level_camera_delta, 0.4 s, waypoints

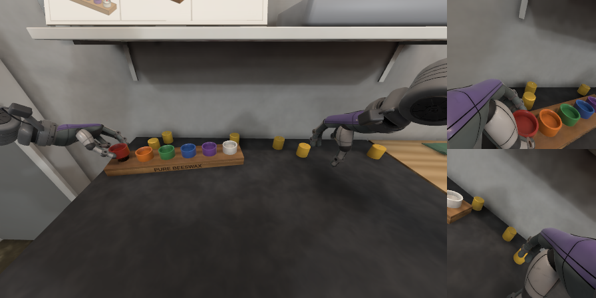R 275 238 329, 0 100 8, -8 -8 99, 65, tips 15 6 124, 24 87 125, 6 86 125, -10 41 66. L -328 266 379, 72 70 -5, -4 -2 -100, 43, tips 15 -18 124, 24 -74 125, 6 -76 125, -10 -43 55. Base. Head 0 35. Camera 334, 0 57 82, 100 0 0

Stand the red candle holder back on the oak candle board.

R500500500500500500499t500500500i500499500m500500500r500500500 L501506500500500500485t501478495i499511498m500512497r500500500 B500500500
